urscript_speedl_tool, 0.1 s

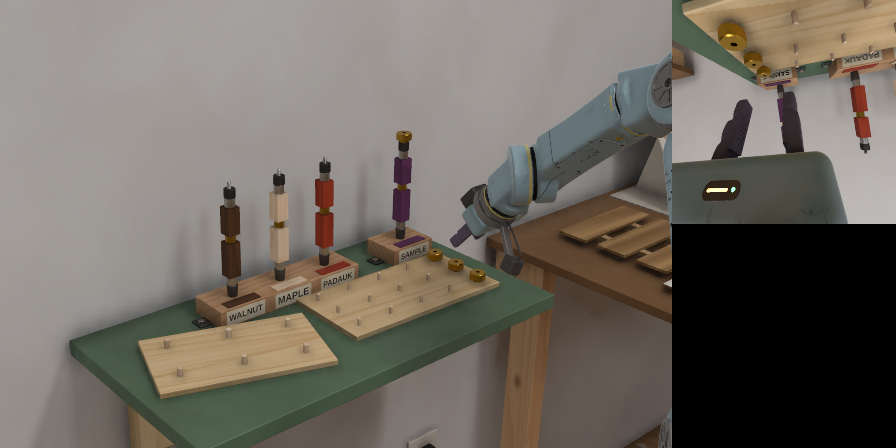R 202 626 1436, -42 75 51, -76 1 -64, 38. Base. Camera 1598, 0 39 92, 100 -1 0

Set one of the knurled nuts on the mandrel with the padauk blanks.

speedl(in_tool([0.038, -0.068, 0.004, 0.00, 0.00, 0.00]), a=5)
rq_move(121)
set_base([0.000, 0.000, 0.00])
